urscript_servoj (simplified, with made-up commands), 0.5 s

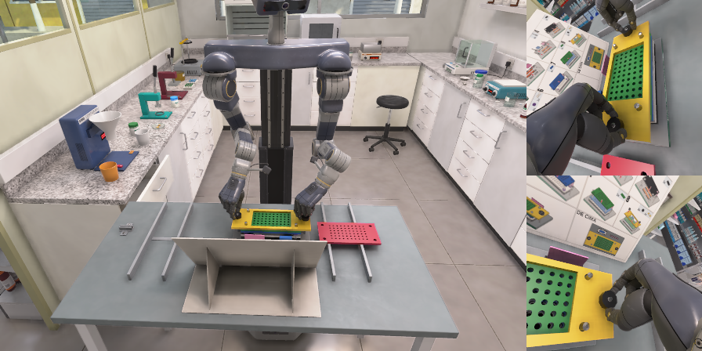R joints 28 -29 -43 120 -41 -68 37, 336 -148 102, 0 -1 -100, 90 -43 0, 10, tips 10 29 124, 16 63 125, 7 44 63, -10 42 56, -22 42 51. L joints 8 -9 -6 114 31 -87 -60, 339 104 102, 0 0 -100, -48 88 0, 10, tips 18 -30 124, 15 -65 125, 6 -45 63, -10 -43 56, -22 -42 51. Torso joints 744. Base. Camera 1283 -4 854, -85 -4 -52, -3 100 -2
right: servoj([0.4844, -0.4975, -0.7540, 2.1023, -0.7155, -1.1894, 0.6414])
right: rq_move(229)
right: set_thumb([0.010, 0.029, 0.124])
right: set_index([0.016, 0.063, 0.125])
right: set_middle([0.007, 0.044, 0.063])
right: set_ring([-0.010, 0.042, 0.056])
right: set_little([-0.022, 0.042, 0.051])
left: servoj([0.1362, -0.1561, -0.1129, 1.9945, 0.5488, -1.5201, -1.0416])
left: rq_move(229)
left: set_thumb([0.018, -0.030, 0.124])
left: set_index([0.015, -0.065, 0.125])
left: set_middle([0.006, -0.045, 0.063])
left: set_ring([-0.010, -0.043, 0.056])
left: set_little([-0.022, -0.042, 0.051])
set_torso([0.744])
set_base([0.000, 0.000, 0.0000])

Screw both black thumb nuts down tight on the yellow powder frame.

right: servoj([0.4033, -0.4999, -0.6075, 2.1417, -0.5020, -1.1104, 0.3674])
right: rq_move(218)
right: set_thumb([0.009, 0.025, 0.124])
right: set_index([0.016, 0.066, 0.125])
right: set_middle([0.007, 0.044, 0.064])
right: set_ring([-0.010, 0.041, 0.056])
right: set_little([-0.021, 0.041, 0.051])
left: servoj([0.1933, -0.2436, -0.2006, 2.0572, 0.4298, -1.3811, -0.8503])
left: rq_move(216)
left: set_thumb([0.022, -0.027, 0.123])
left: set_index([0.015, -0.069, 0.125])
left: set_ring([-0.011, -0.043, 0.056])
left: set_little([-0.021, -0.041, 0.052])
